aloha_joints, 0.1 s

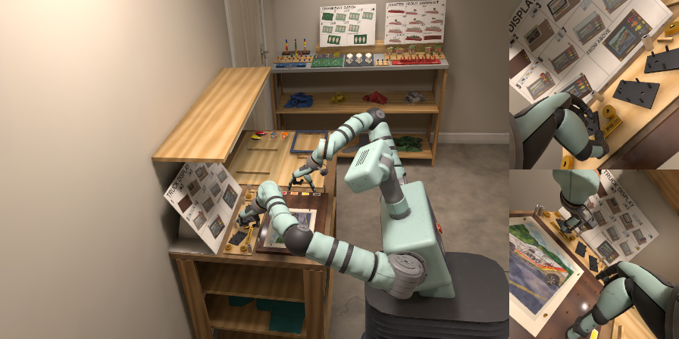R joints 7 130 41 127 120 -76 88, 479 -224 111, 0 0 -100, 100 -1 0, 61, tips 13 -11 103, 13 89 104, 5 37 62. L joints 128 28 -89 70 -130 87 -129, 665 -66 33, 0 0 -100, -100 -3 0, 13, tips 14 -22 91, 15 -57 92, 5 -37 63. Torso joints 86. Base. Camera 285 1158 1085, 22 -82 -53, -97 -20 -10
[2.239, 0.480, -1.552, 1.222, -2.270, 1.521, -2.256, 0.16, 0.014, -0.022, 0.091, 0.015, -0.057, 0.092, 0.005, -0.037, 0.063, 0.119, 2.266, 0.720, 2.219, 2.094, -1.328, 1.532, 0.76, 0.013, -0.011, 0.103, 0.013, 0.089, 0.104, 0.005, 0.037, 0.062, 0.086, 0.000, 0.000, 0.000]

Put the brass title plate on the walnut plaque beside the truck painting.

[2.214, 0.474, -1.561, 1.233, -2.287, 1.502, -2.225, 0.16, 0.014, -0.021, 0.091, 0.014, -0.058, 0.092, 0.005, -0.037, 0.062, 0.118, 2.267, 0.720, 2.218, 2.094, -1.327, 1.532, 0.75, 0.013, -0.011, 0.103, 0.013, 0.088, 0.104, 0.005, 0.037, 0.062, 0.086, 0.000, 0.000, 0.000]
